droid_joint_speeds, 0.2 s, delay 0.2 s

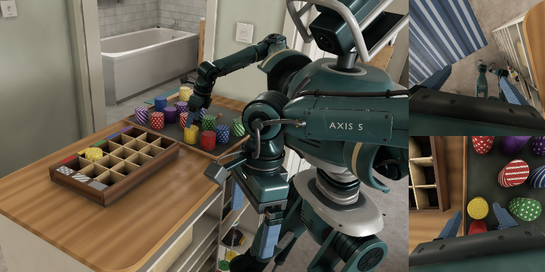R joints 79 118 -93 133 -107 69 57, 254 -485 97, 20 -15 -97, -61 -79 0, 72. L joints -28 128 38 119 121 -78 48, 370 259 252, 0 0 -100, 0 -100 0, 110. Torso joints 428. Base. Camera 609 661 659, -30 -84 -46, -95 31 6

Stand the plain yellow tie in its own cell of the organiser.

[-0.08, -0.08, -0.19, -0.05, -0.19, -0.21, 0.10, 0.35, 0.00, -0.01, 0.00, 0.00, 0.00, 0.00, 0.00, 0.00, 0.000, 0.000, 0.000, 0.00]
